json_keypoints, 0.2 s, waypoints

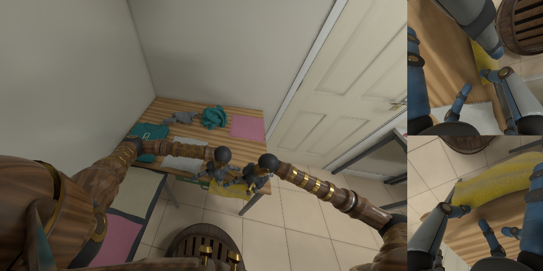R 475 -186 806, 12 5 -99, 91 38 13, 33, tips 0 -27 180, 145 0 158, 0 25 179, -146 0 157. L 479 7 807, 12 5 -99, -91 -38 -13, 34, tips 0 28 180, 146 0 158, 0 -25 179, -146 0 158. Base. Head 11 49. Camera 109 13 1594, 64 12 -76, 18 -98 0
{"right": {"points": [460.8, -192.6, 925.1, 451.3, -196.2, 802.7, 499.4, -175.9, 809.7], "thumb": [0.0, -27.4, 179.8], "index": [145.2, 0.4, 158.4], "middle": [-0.3, 24.9, 178.6], "ring": [-145.8, 0.0, 157.2]}, "left": {"points": [464.5, 0.7, 925.7, 454.5, -3.1, 803.2, 503.6, 17.4, 810.3], "thumb": [0.0, 28.2, 180.4], "index": [146.1, -0.2, 157.5], "middle": [0.2, -25.1, 179.0], "ring": [-145.9, 0.0, 157.7]}, "base": [0.0, 0.0, 0.000], "head": [0.184, 0.855]}

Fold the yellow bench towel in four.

{"right": {"points": [484.1, -193.4, 922.4, 473.8, -197.4, 799.7, 524.7, -176.1, 807.4], "thumb": [0.0, -29.7, 180.7], "index": [145.3, 0.3, 158.4], "middle": [-0.3, 25.2, 178.7], "ring": [-145.9, 0.0, 157.2]}, "left": {"points": [488.0, 0.5, 921.0, 477.9, -3.4, 798.3, 529.0, 18.0, 806.2], "thumb": [0.0, 30.1, 181.8], "index": [146.2, 0.1, 157.4], "middle": [0.2, -25.0, 179.0], "ring": [-145.6, 0.0, 158.0]}}
